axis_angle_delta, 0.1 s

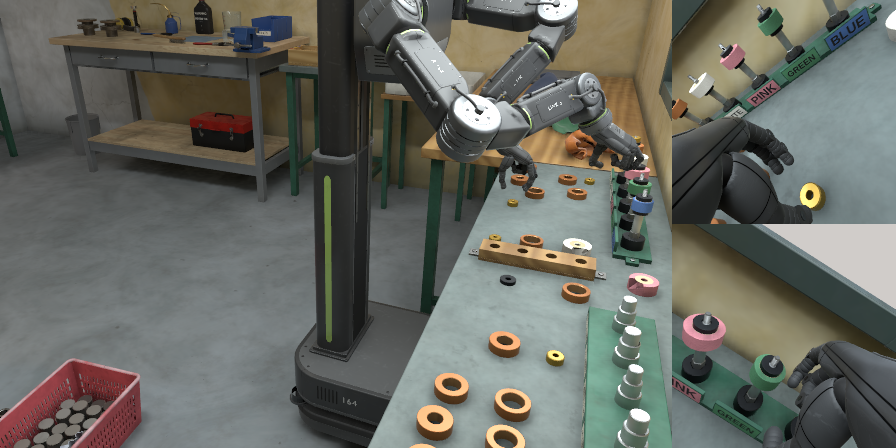R 550 -77 147, 2 22 -97, 100 -1 1, 26, tips 13 13 91, 13 66 91, 5 36 62, -8 34 55, -18 33 49. L 348 -6 55, -1 -1 -100, -97 -25 1, 38, tips 13 -14 104, 20 -65 105, 5 -65 105, -8 -34 55, -18 -33 50. Base. Camera 442 -1351 563, -35 83 -43, 92 39 0

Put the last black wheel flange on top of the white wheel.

right position: -3.4 -6.5 -1.5; rotation: -0.36 0.87 0.35 0.5; gripper: 2.6; thumb: 0.0 0.0 0.0; index: 0.0 0.0 0.0; middle: 0.0 0.0 0.0; ring: 0.0 0.0 0.0; little: 0.1 -0.1 0.2
left position: 0.0 0.0 0.0; rotation: 0.95 -0.28 0.16 0.1; gripper: 3.9; thumb: 0.0 0.0 0.0; index: 0.0 0.1 0.0; middle: 0.0 0.0 0.0; ring: 0.0 0.0 0.1; little: 0.0 0.1 0.0
base: 0.0 0.0 0.0
